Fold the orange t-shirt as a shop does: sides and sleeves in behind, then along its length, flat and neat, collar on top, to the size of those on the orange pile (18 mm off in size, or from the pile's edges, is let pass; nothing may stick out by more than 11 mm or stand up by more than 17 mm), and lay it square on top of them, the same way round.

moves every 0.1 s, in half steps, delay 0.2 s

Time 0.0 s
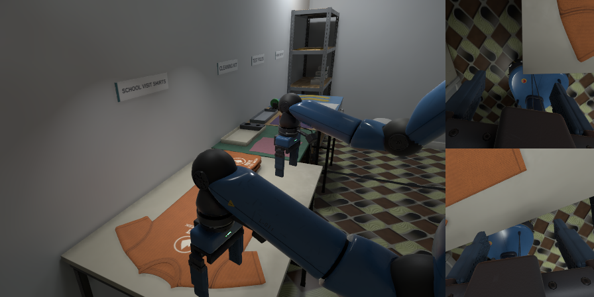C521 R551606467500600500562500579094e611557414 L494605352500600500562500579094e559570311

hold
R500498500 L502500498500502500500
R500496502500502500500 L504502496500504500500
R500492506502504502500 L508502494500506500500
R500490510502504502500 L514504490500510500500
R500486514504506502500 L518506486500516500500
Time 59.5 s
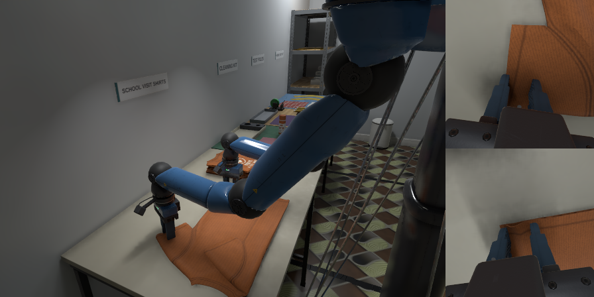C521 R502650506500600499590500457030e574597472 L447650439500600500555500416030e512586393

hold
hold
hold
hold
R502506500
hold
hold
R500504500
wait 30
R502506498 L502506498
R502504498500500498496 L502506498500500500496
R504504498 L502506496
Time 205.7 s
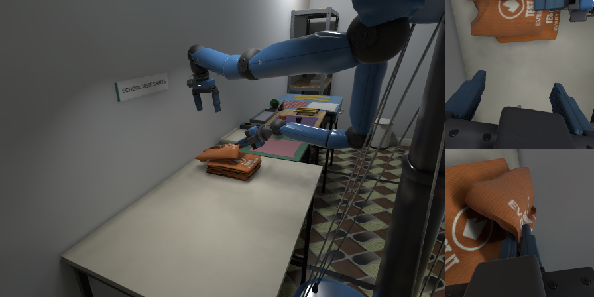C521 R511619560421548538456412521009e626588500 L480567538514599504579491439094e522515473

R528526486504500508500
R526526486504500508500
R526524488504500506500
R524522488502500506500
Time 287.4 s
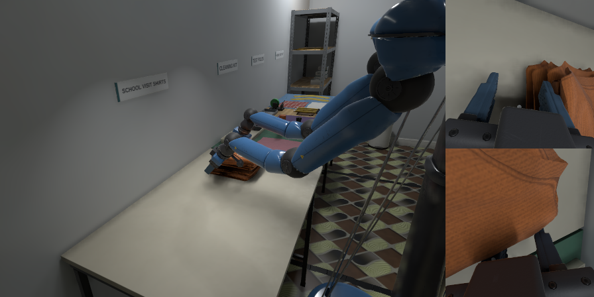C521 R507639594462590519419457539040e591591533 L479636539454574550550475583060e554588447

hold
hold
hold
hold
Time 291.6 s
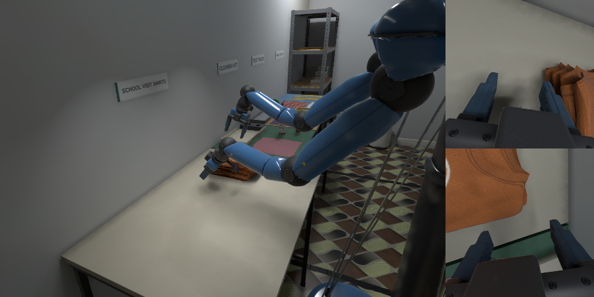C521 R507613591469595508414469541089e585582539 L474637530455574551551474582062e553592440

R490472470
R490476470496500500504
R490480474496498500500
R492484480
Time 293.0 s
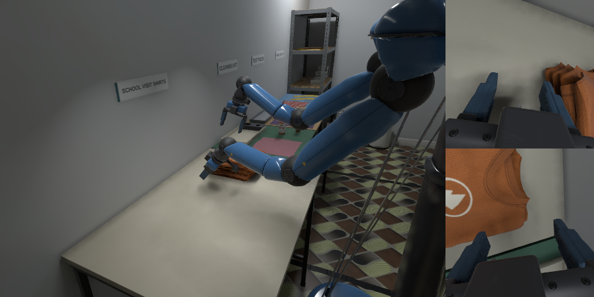C521 R503602580471596503413472542094e580579536 L474637530455574551551474582062e553592440

R490506476496498496500
R488508472496498496482
R486510468496500496500
R484510464494500496490
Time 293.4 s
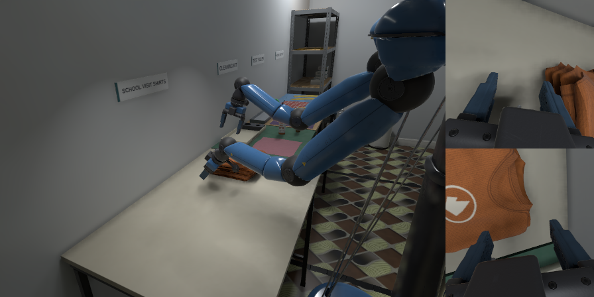C521 R502604576473596500412475542074e578579534 L474637530455574551551474582062e553592440

R484512460494500494500
R484514458496500494490
R482514456496500494500
R480516454494500494492
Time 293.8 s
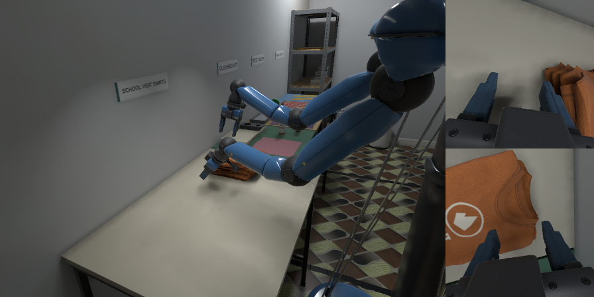C521 R499606569476597497412480542062e576578532 L474637530455574551551474582062e553592440

R480518454496500492500
R480522454496500492493
R482524458498500494500
R484526464498500494496
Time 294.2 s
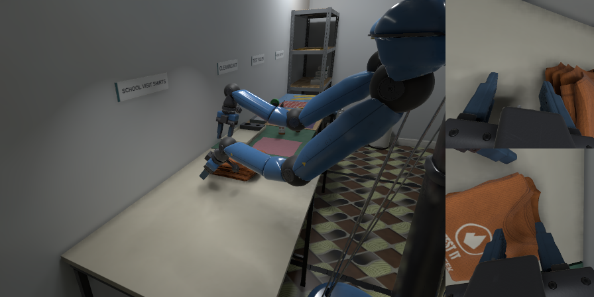C521 R494611558482598493411487543038e572577527 L474637530455574551551474582062e553592440

R488528470498500494500
R490528476500500494500
R492528482
R494528488502500496500
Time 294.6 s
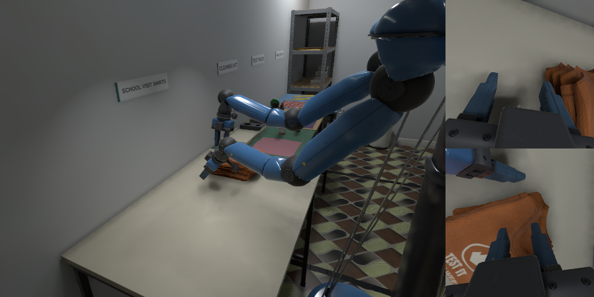C521 R490617550487599492410492543033e569576524 L474637529455574551551474582062e553592440

R498528494
R498522496500500498497
R500516496
R500508498
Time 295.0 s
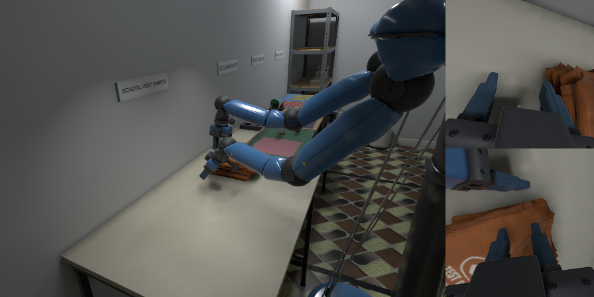C521 R489623548490599493410494543033e569575523 L474637529455574551551474582062e553592440

hold
hold
hold
hold
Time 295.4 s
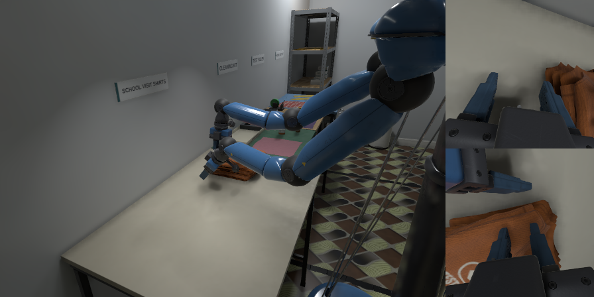C521 R489625548490599493410494543030e569575522 L474637530455574551551474582062e553592440

hold
R500500500
R500502500
R500504500
R500508500
R502510500
R502512500
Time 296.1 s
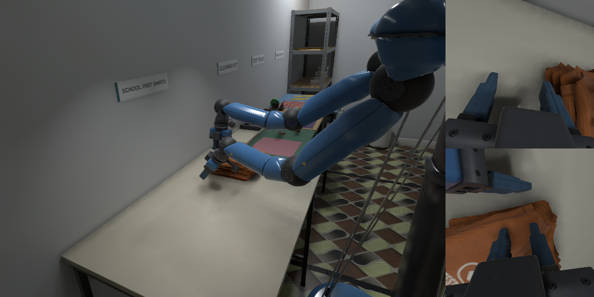C521 R489626548490599493410494543030e569575522 L474637530455574551551474582062e553592440

R500510500
R500510498
R500510498
R500512500
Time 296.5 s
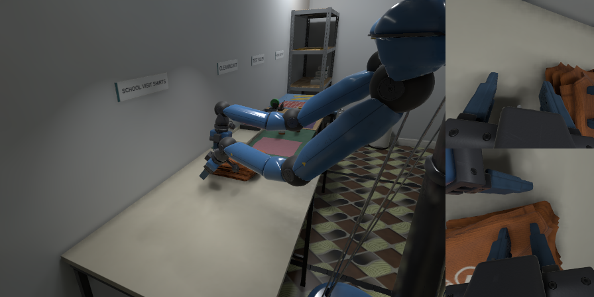C521 R489628548490599493410494543030e569576522 L474637530455574551551474582062e553592440

R500510500
R500510500
R500510500
R500510500
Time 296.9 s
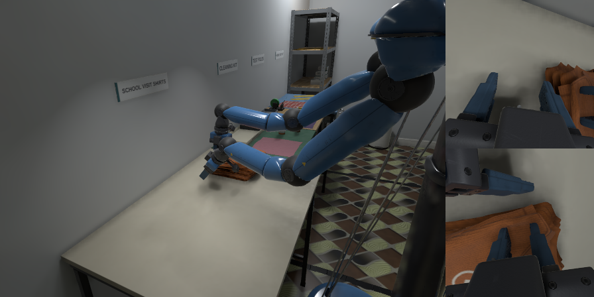C521 R489631548490599493410494543030e569576522 L474637530455574551551474582062e553592440

R500512500
R502512500
R502510500
R500500500
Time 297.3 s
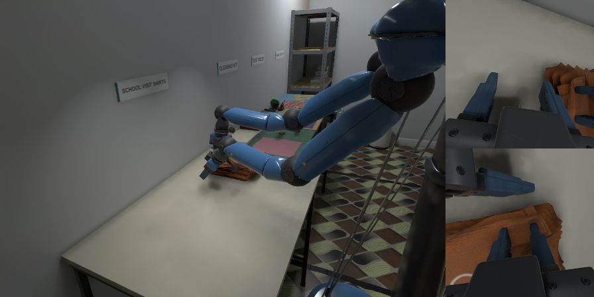C521 R489633548490599493410494543030e569576522 L474637529455574551551474582062e553592440

hold
hold
hold
hold
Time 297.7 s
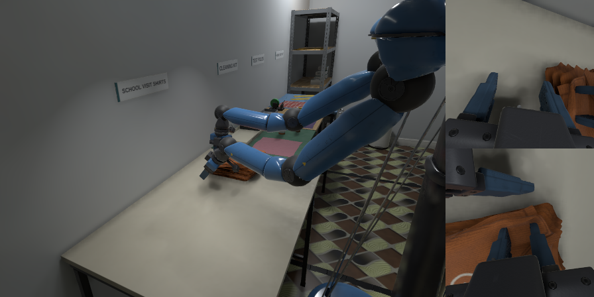C521 R489632548490599493410494543030e569576522 L474637529455574551551474582062e553592440

hold
hold
R502500500
R502496500
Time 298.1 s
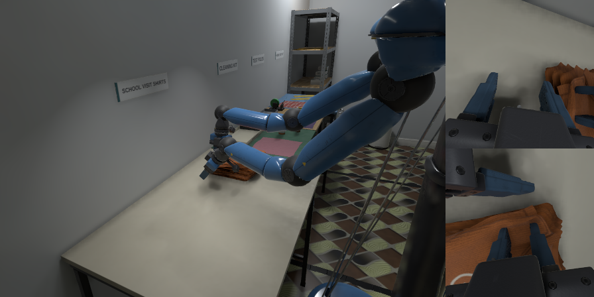C521 R489632548490599493410494543030e569576522 L474637529455574551551474582062e553592440

R502490500
R500484500
R500480500
R500478500
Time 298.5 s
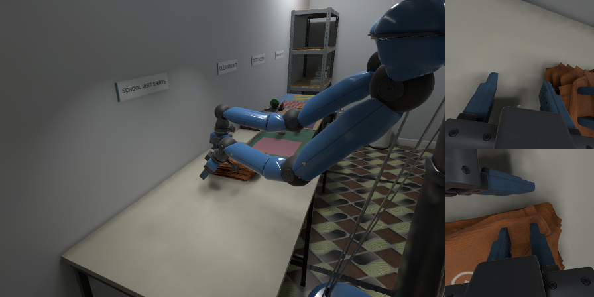C521 R489631548490599493410494543030e569576522 L474637530455574551551474582062e553592440

R500480500
R500482500502500498500
R500486500
R500490498500500500500
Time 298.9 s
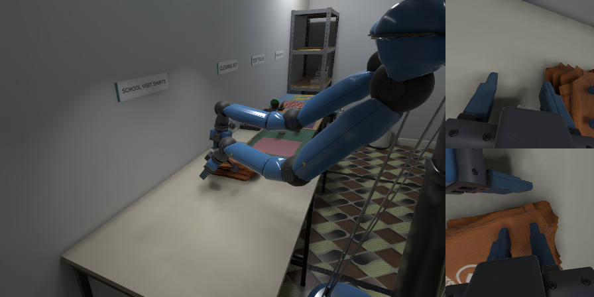C521 R489626548491599493410495543030e569575522 L474637530455574551551474582062e553592440

hold
hold
hold
R502502500
R500504500
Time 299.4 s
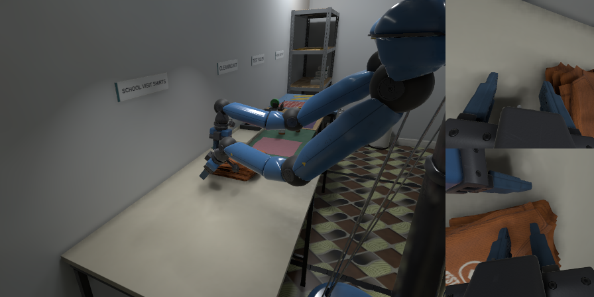C521 R489625548491599493410495543030e569575522 L474637530455574551551474582062e553592440

R500508500
R500510502502500500500
R502514502502500498500
R502516500502500498500
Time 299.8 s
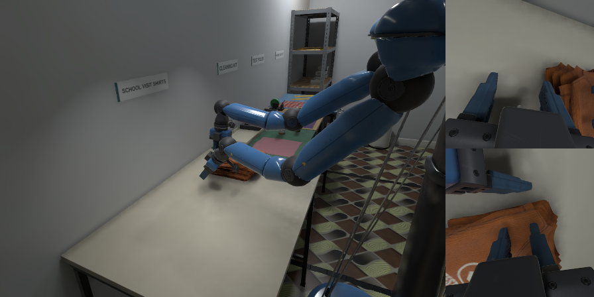C521 R489627548491599494410494543030e569575522 L474637530455574551551474582062e553592440

R500516502
R500516502502500500500
R500514502
R502512500502500500500
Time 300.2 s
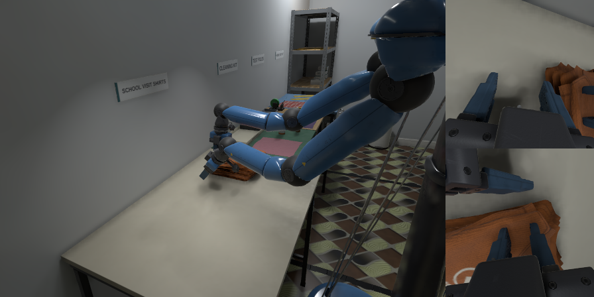C521 R489630548492600495410495543030e569575522 L474637530455574551551474582062e553592440

R502508500
R500506500
hold
R498504502
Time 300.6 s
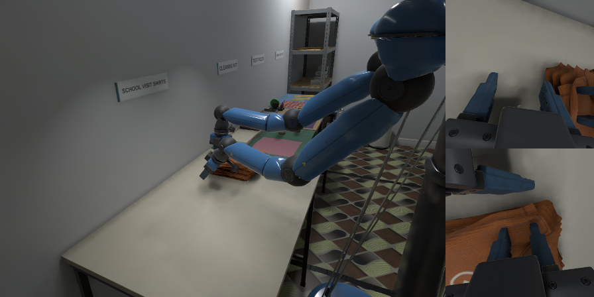C521 R489632548492600496410494543030e569576522 L474637529455574551551474582062e553592440

hold
R496502502
R494502504
R494504504
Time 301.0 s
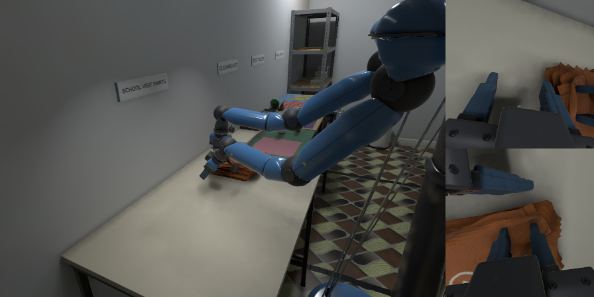C521 R489633549492600496410495543030e568575522 L474637529455574551551474582062e553592440

R494504504
R492502504502500500500
R490502504
R490502504
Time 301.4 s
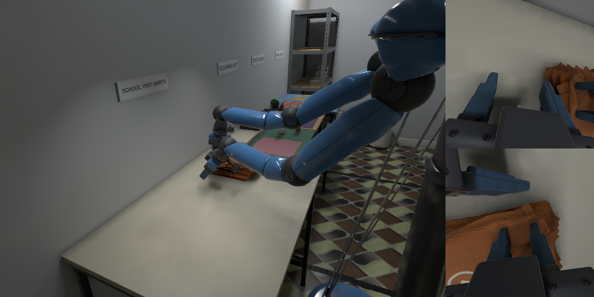C521 R488633549492600496410495543030e567573522 L474637529455574551551474582062e553592440

R492502504
R492502504
R492504504
R494504504
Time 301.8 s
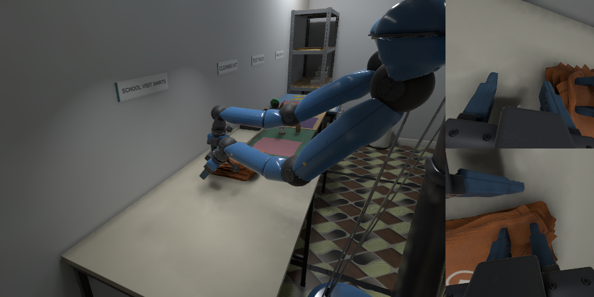C521 R486633550493600497410495543030e565570523 L474637529455574551551474582062e553592440

R494502504
hold
hold
hold
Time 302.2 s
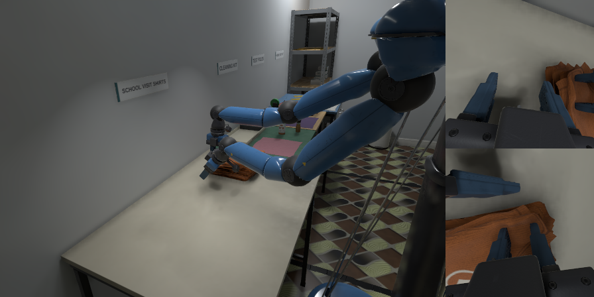C521 R485633550493600497410495543030e564568524 L474637529455574551551474582062e553592440

hold
R498500500
R498496500
R500488500
R502480500500500502503
R502472502502500504500
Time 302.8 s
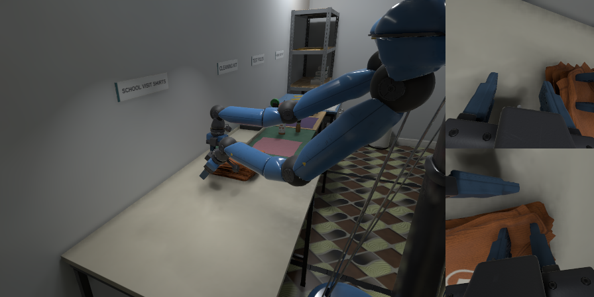C521 R485632550492600497410495543030e564568524 L474637529455574551551474582062e553592440

R504466502502500504506
R506464504502500504500
R506460508502500504507
R510458514504500506500
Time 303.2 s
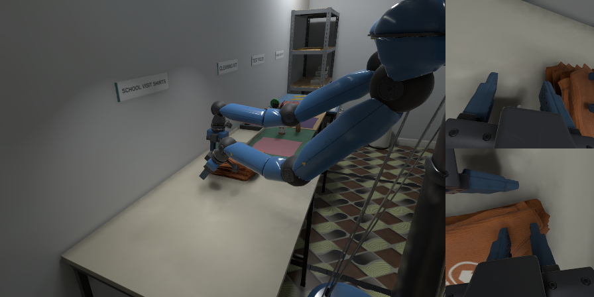C521 R486627551490599497410492543036e566571523 L474637530455574551551474582062e553592440

R512458520504500506510
R516458526506500508500
R520458532506502508511
R522462536506502508500
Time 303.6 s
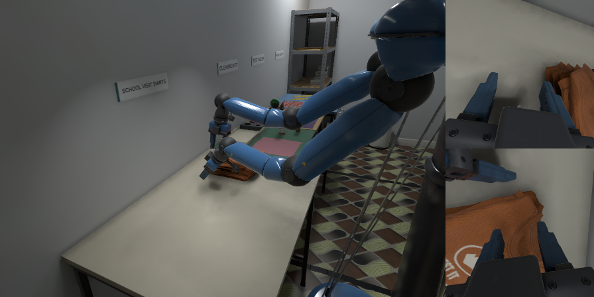C521 R488618554486599500410487543053e568574524 L474637530455574551551474582062e553592440

R522462540508500508509
R526468544508500508500
R526470544508500508507
R526472544508502506500
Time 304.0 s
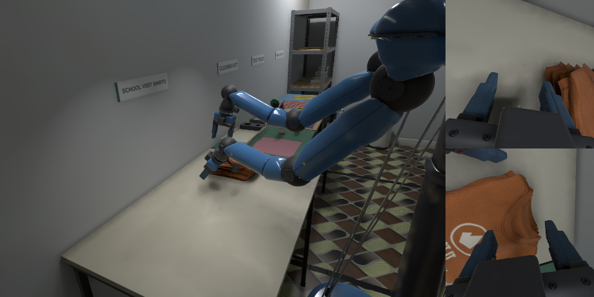C521 R492609562479598505412479542073e572578526 L474637530455574551551474582062e553592440

R526476542506502506505
R526480542506500504500
R526482540506500504504
R524484536506502504500
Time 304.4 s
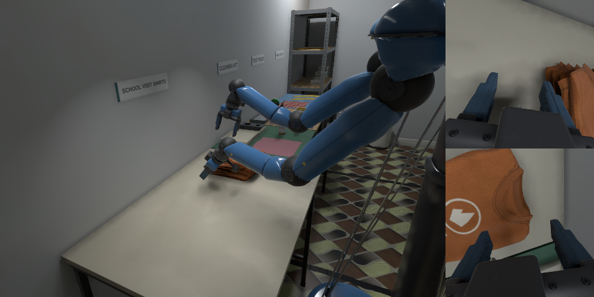C521 R498603572474596511414471542085e577580530 L474637530455574551551474582062e553592440

R522486534506502502503
R520488530
R518490526504500502500
R516490524504500502500
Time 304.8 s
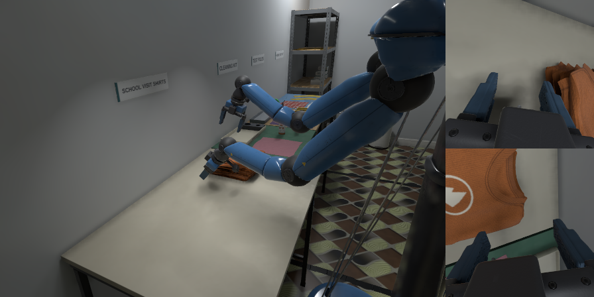C521 R503600580472595515415468541092e579581532 L474637530455574551551474582062e553592440

R512492518
R508494512502502500500
R506498508
hold
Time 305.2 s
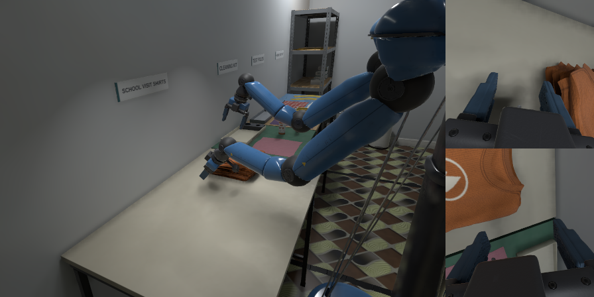C521 R506598585471594517415466541092e581581535 L474637530455574551551474582062e553592440

hold
hold
R502502500 L502498498
R502506504502500498495 L506498496
R504512508502500496500 L510498494
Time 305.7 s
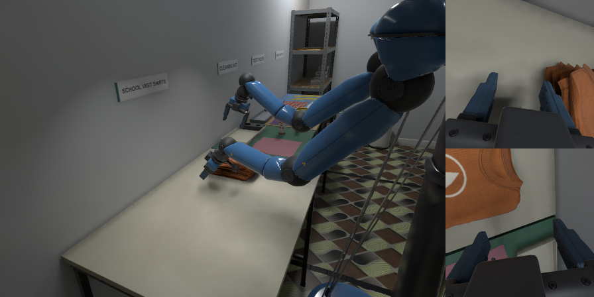C521 R507598586471594518415466541092e581581535 L474637530455574551551474582062e553592440

R506516508502502494489 L514498494
R508522512504502494500 L518498492
R508528514504502492491 L520496490
R508532516504504490500 L524496488
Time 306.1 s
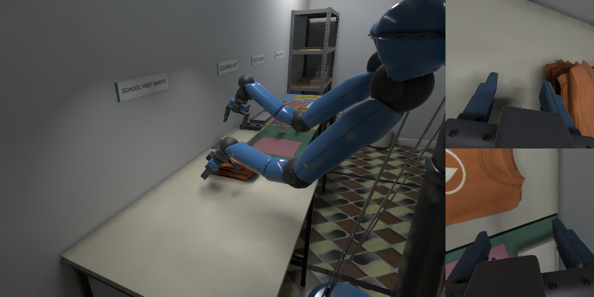C521 R508601588474595520415468541081e581582535 L476637528455574551551474582062e556595438

R508534518504504488492 L526496488
R510538518506502488500 L528496488
R512540518506502486492 L530496488
R510544518506502484500 L532496488
